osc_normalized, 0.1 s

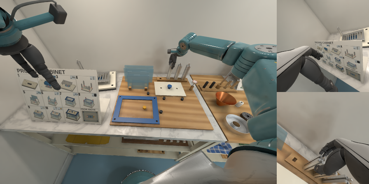R 647 -497 151, 0 0 -100, 89 -45 0, 38, tips 15 21 124, 24 73 126, 6 73 126. L 458 140 343, 0 0 -100, -82 -57 0, 96, tips 15 12 123, 21 -106 124, 4 -106 125. Base. Head -22 46. Camera 157 -30 508, 65 -26 -72, -37 -93 0

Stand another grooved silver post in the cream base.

[0.001, -0.002, -0.044, 0.000, 0.000, 0.000, 0.42, 0.000, 0.013, 0.000, 0.000, -0.013, 0.000, 0.000, -0.013, 0.000, 0.000, 0.000, 0.000, 0.000, 0.000, 0.000, -1.00, 0.000, 0.000, 0.000, 0.000, 0.000, 0.000, 0.000, 0.000, 0.000, 0.000, 0.000, 0.000, 0.000, 0.000]
